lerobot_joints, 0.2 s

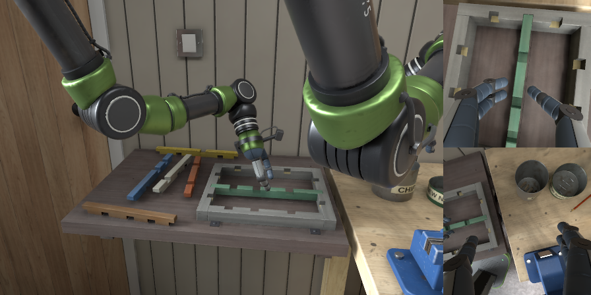R joints 6 29 82 47 -112 71, 664 -186 213, 29 14 -95, 41 -91 -1, 126, tips 0 -75 146, 12 74 147, -12 74 147. L joints -5 18 73 38 -105 39, 581 78 54, 28 -24 -93, -80 -60 -8, 32, tips 0 26 145, 12 -23 146, -12 -24 146. Torso joints 762. Base. Camera -79 -365 464, 69 63 -37, 67 -74 -1
{"right_j1.pos": 6.3, "right_j2.pos": 29.2, "right_j3.pos": 82.3, "right_j4.pos": 47.5, "right_j5.pos": -111.9, "right_j6.pos": 71.3, "right_grip.pos": 100, "right_thumb_x.pos": 0.0, "right_thumb_y.pos": -74.8, "right_thumb_z.pos": 145.6, "right_index_x.pos": 11.5, "right_index_y.pos": 73.6, "right_index_z.pos": 146.7, "right_middle_x.pos": -11.5, "right_middle_y.pos": 73.6, "right_middle_z.pos": 146.7, "left_j1.pos": -5.4, "left_j2.pos": 17.9, "left_j3.pos": 73.4, "left_j4.pos": 38.0, "left_j5.pos": -105.1, "left_j6.pos": 39.3, "left_grip.pos": 25, "left_thumb_x.pos": 0.0, "left_thumb_y.pos": 25.7, "left_thumb_z.pos": 144.8, "left_index_x.pos": 11.5, "left_index_y.pos": -23.3, "left_index_z.pos": 145.9, "left_middle_x.pos": -11.5, "left_middle_y.pos": -23.7, "left_middle_z.pos": 146.0, "t1.pos": 762.2, "forward.pos": 0.0, "left.pos": 0.0, "turn_left.pos": 0.0}

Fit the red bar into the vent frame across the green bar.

{"right_j1.pos": 6.3, "right_j2.pos": 29.2, "right_j3.pos": 82.3, "right_j4.pos": 47.5, "right_j5.pos": -111.8, "right_j6.pos": 71.3, "right_grip.pos": 100, "right_thumb_x.pos": 0.0, "right_thumb_y.pos": -74.8, "right_thumb_z.pos": 145.6, "right_index_x.pos": 11.5, "right_index_y.pos": 73.6, "right_index_z.pos": 146.8, "right_middle_x.pos": -11.5, "right_middle_y.pos": 73.6, "right_middle_z.pos": 146.8, "left_j1.pos": -1.6, "left_j2.pos": 11.8, "left_j3.pos": 82.3, "left_j4.pos": 41.8, "left_j5.pos": -100.8, "left_j6.pos": 42.2, "left_grip.pos": 27, "left_thumb_x.pos": 0.0, "left_thumb_y.pos": 26.0, "left_thumb_z.pos": 145.8, "left_index_x.pos": 11.5, "left_index_y.pos": -24.5, "left_index_z.pos": 146.8, "left_middle_x.pos": -11.5, "left_middle_y.pos": -24.9, "left_middle_z.pos": 146.0, "t1.pos": 762.2, "forward.pos": 0.0, "left.pos": 0.0, "turn_left.pos": 0.0}
